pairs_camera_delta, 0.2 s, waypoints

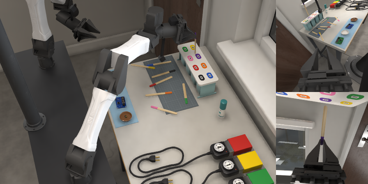R 220 -224 1480, 95 -16 26, -30 -69 66, 9. L -186 -258 1636, 83 56 0, -51 76 -40, 27. Camera 1171, -5 -66 -75

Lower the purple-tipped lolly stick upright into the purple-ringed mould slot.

R: position x=+0 y=-1 z=-1 rotation rx=+0.2 ry=+0.1 rz=-0.1 grip=-5 | L: position x=+0 y=+0 z=+0
